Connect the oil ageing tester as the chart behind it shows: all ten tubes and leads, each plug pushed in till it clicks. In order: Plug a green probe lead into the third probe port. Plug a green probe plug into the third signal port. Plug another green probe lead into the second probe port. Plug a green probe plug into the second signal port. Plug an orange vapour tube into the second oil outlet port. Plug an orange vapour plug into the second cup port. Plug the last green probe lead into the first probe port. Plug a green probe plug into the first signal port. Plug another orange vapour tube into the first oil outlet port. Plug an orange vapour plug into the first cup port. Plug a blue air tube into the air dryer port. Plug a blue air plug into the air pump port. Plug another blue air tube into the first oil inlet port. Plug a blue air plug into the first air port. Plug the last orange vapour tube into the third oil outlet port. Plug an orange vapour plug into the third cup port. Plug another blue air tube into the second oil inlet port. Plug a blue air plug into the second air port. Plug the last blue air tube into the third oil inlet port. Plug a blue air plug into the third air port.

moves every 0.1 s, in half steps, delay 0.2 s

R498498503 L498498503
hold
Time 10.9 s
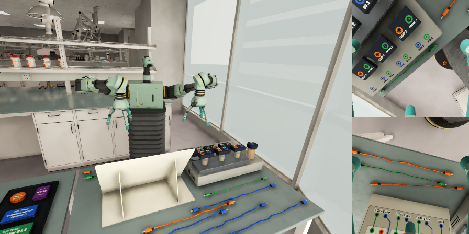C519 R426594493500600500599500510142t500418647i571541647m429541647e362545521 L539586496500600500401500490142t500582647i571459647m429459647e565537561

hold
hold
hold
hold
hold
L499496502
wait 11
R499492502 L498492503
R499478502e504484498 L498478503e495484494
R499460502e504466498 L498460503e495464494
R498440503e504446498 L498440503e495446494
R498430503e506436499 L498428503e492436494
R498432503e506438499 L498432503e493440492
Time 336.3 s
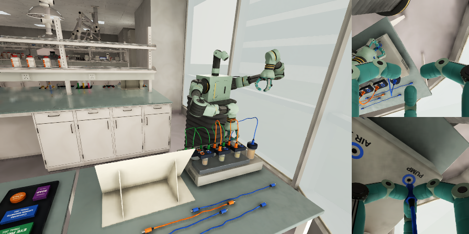C519 R609639535512599503589488545008t500488632i511507632m490506632e539569505 L662549556492600496591509540030t500523633i520489633m480489633e707520607

R500510503
R502510501
hold
hold
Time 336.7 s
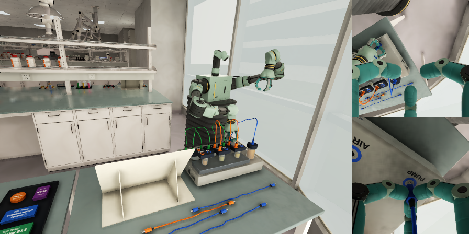C519 R609640535512599503589488545008t500488631i511507632m490506632e539571505 L661549556492600496591508540030t500523633i520489633m480489633e707520607

hold
hold
R502510501e503502500
R502516501e504506501
R502522501i478489479e506510502
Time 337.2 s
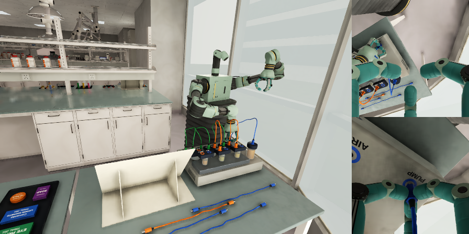C519 R609641535512599503589488545008t500488631i511507632m490506632e539571505 L662549556492600496591508540030t500523633i520489633m480489633e707520607

R500526500
R500524500t500513490i479487482m519488482
hold
R502510501
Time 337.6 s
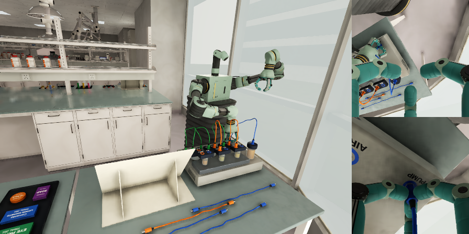C519 R609643535512599503589488545008t500488631i511507631m490506631e539571505 L661549557492600496591508540030t500523633i520489633m480489633e707520607

R500504500
R500502500
hold
hold
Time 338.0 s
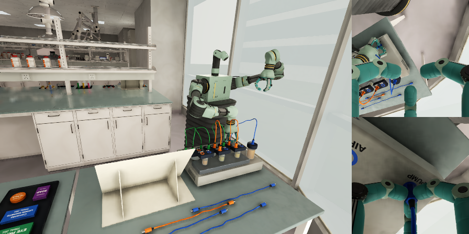C519 R609643536512599503589488545008t500488631i511506631m490506631e539571505 L662549556492600496591509540030t500523633i520489633m480489633e707520607

hold
R500500500t500507495i488493492m511494492
Rt500500499i499500500m501500500
R500498500t500498500i501501500m499501500
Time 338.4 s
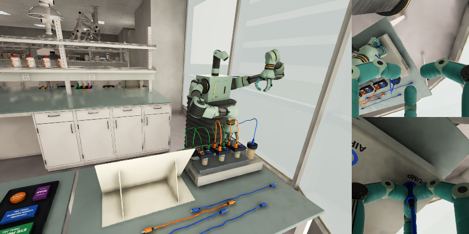C519 R609642536512599503589488545008t500488631i511506632m490505631e539571505 L662549556492600496591509540030t500523633i520489633m480489633e707520607

Rt500497500i502502500m498502500
R499494502t500496500i502502500m497502500
R499486502t500496501i503502500m495503501
R494472501500502500500i503503500
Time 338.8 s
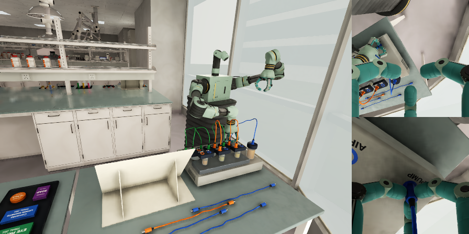C519 R609642535512599503589488545014t500484631i514508632m488507631e539571505 L662549556492600496591509540030t500523633i520489633m480489633e707520607

R490460497500506500500t500498501i502502500m496502501
R475452490500516500500
R461448482500526500500
R452444481500536500500
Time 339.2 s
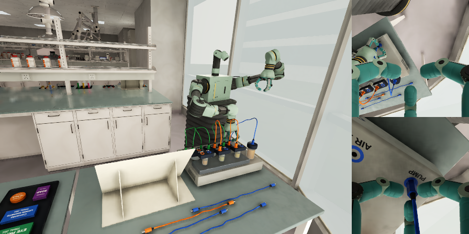C519 R608638535512599503590488542022t500481632i516510632m484509632e537568505 L662549556492600496591509540030t500523633i520489633m480489633e707520607

R455438480500542500500
R467428487500540500500e466458502
R480414493500534500500
R493398500500524500500
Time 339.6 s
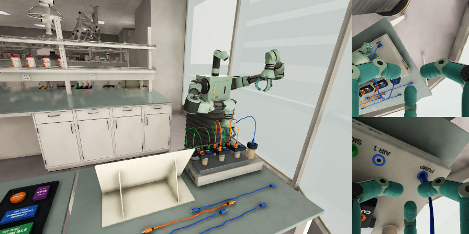C519 R600628531513599500597488522022t500481632i516510632m483509632e528564506 L661549556492600496591508540030t500523633i520489633m480489633e707520607

R499382502
R500372503
R500366503500502503500
R500368503
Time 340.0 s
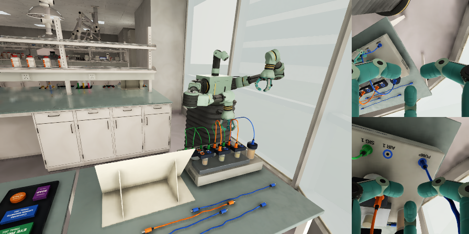C519 R600611531513599499598487512022t500481632i516510632m483510632e527553505 L662549556492600496591509540030t500523633i520489633m480489633e707520607

R500376503
R500398503500500500500
R500426503e501450506
R499456504e502470504
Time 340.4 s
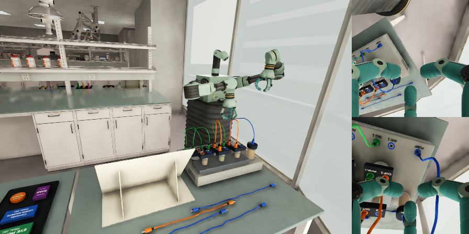C519 R600591530512599499599488512022t500481632i516510632m483510632e528542505 L662549556492600496591508540030t500523633i520489633m480489633e707520607

hold
hold
hold
hold
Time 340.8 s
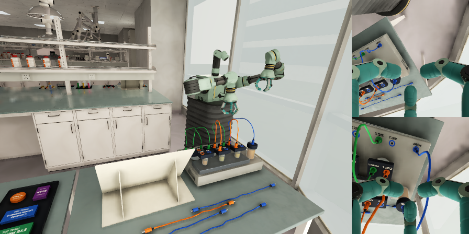C519 R600586531512599499599488512022t500481632i516510632m483510632e528538506 L662549556492600496591508540030t500523633i520489633m480489633e707520607

hold
R499484502500498500500
R499470502501492498500
R500448503502484497500
R502432504503476492500
R504428505505470491500
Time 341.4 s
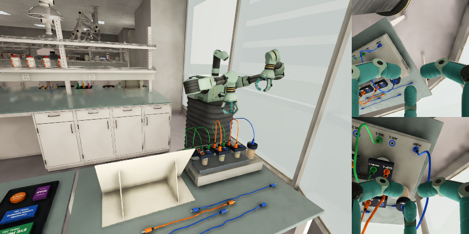C519 R599584530513599499598488514022t500481632i516510632m483510632e527536506 L662549556492600496591508540030t500523633i520489633m480489633e707520607

R506432505506466489500
R506440505506462489500
R509444505506460489500
R509448505505460491500
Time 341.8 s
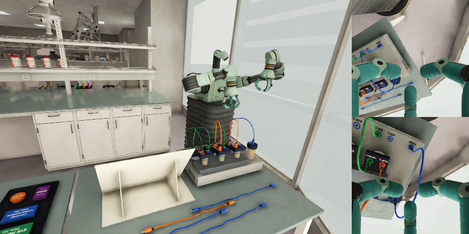C519 R600573531517598504594482529022t500481632i516510632m483510632e526532508 L662549556492600496591508540030t500523633i520489633m480489633e707520607

R508450506505462491500
R506460505505470494500
R504470505504478495500
R502482504502488497500
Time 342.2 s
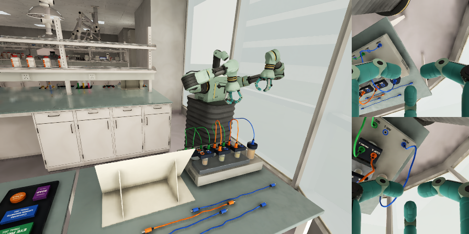C519 R602565531521597512584476548022t500481632i516510632m483510632e525530508 L662549556492600496591508540030t500523633i520489633m480489633e707520607

hold
hold
hold
R500498503
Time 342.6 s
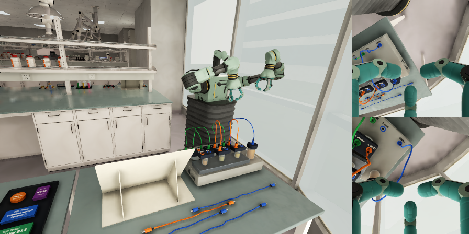C519 R602562532521597515580474554022t500481632i516510632m483510632e525529508 L662549556492600496591508540030t500523633i520489633m480489633e707520607

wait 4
R501498506
hold
hold
R500498503
hold
hold
B500501499
B500503495
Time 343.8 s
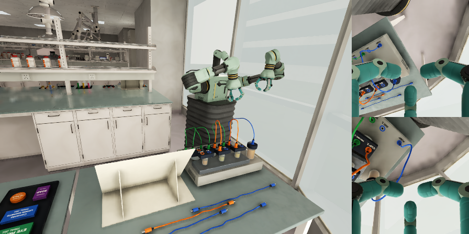C519 R602562532521597515580474554022t500481632i516510632m483510632e526529508 L662549556492600496591508540030t500523633i520489633m480489633e707520607

B500506488
B500509481
B500512475
B500515469
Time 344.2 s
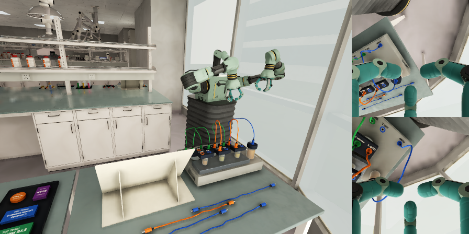C519 R601562532522597514582474551022t500481632i516510632m483510632e524529511 L661549555492600497592508538030t500523633i520489633m480489633e708520604

B501519463
B501522457
R502498504 B501525451
B501527445
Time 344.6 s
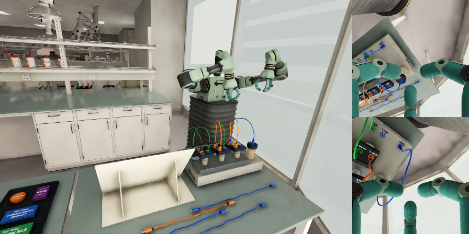C519 R597562535523597512586474543022t500481632i516510632m483510632e518529522 L659549552492600497596508528030t500523633i520489633m480489633e711520596

B501530440
B501532435
B502534430
B502537426
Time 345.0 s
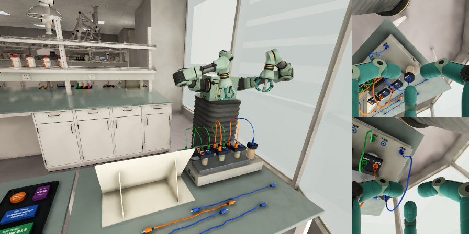C519 R591563540525597508592474528022t500481632i516510632m483510632e511529540 L655549547492600499599508512030t500523633i520489633m480489633e713520582

B502539423
B502540419
B503541416
B503543413
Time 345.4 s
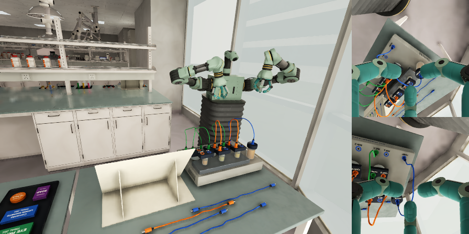C519 R585562549526597502596474508022t500481632i516510632m483510632e506529565 L648549541492600500599508491030t500523633i520489633m480489633e713520563

B503545411
B504545409
B504546408
B504546408
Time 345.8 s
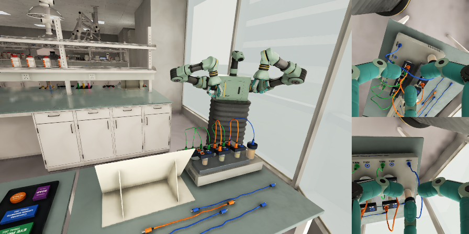C519 R579562560526597496595474484022t500481632i516510632m483510632e508529595 L639549537492600503594508467030t500523633i520489633m480489633e707520542

B503546407
B503546407
B503546408
B503545409
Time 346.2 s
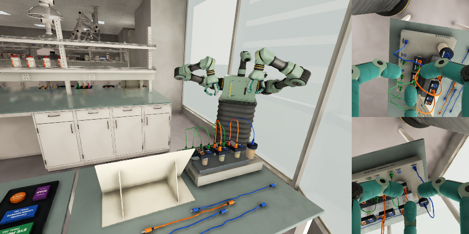C519 R577562572524597489588474460022t500481632i516510632m483510632e517529625 L629549534493600505582508444030t500523633i520489633m480489633e696520522

B503544411
B503543412
B503543415
B503541418
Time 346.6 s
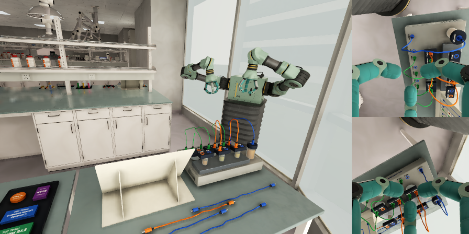C519 R579562586520597483573474437022t500481632i516510632m483510632e533529650 L618549535494600506563508423030t500523633i520489633m480489633e681520507

B503539422
B502537425
B502535429
B502533433
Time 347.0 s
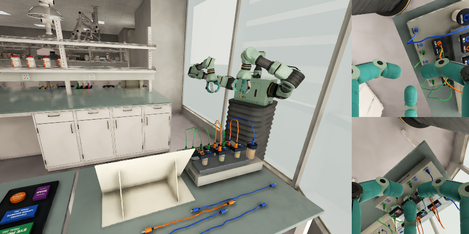C519 R582562594516597480560474424022t500481632i516510632m483510632e552529669 L611549537496600507548509412030t500523633i520489633m480489633e665520496

L503498502 B502531438
B501528444
B501525449
B500522455
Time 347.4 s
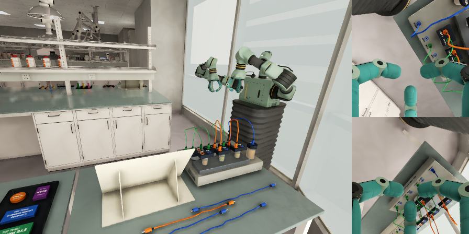C519 R586562602512597477546474415022t500481632i516510632m483510632e570529680 L605549540497600508531508405030t500523633i520489633m480489633e650520490

B500520461
B500517467
B501514473
B500510479
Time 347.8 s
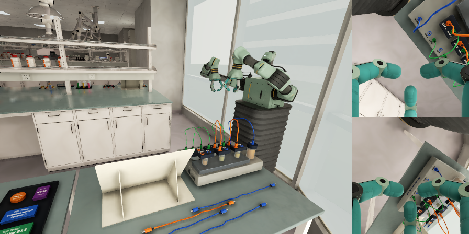C519 R590562606509597476535474410022t500481632i516510632m483510632e582529686 L601549543498600508519509402030t500523633i520489633m480489633e641520488

B500507486
B500503493
B501505500
B502513507
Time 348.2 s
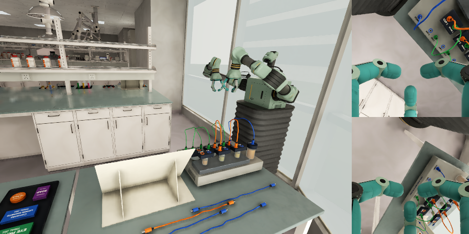C519 R591562608509597476532474409022t500481632i516510632m483510632e587529688 L600549544498600508516509402030t500523633i520489633m480489633e637520487

B504527514
B505540521
B507551527
B508560532
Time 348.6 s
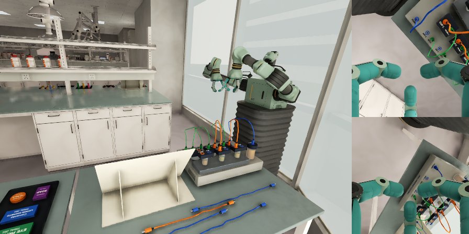C519 R592563593510596475536473410022t500481632i516510632m483510632e586529674 L604549530498600508520508402030t500523633i520489633m480489633e643520476

B508565535
B508566535
B508563533
B507557530
